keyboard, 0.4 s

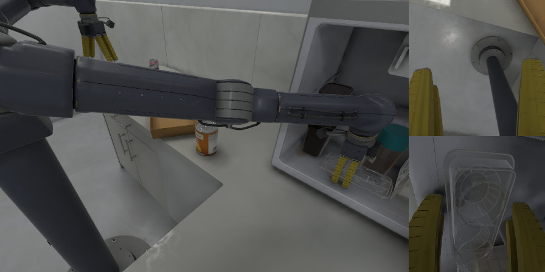R 457 479 466, 21 97 10, 69 -22 69, 89. L -456 258 929, 0 100 0, 91 0 -42, 110. Camera 553, 0 59 81, 100 0 0

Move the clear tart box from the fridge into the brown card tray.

R> x21
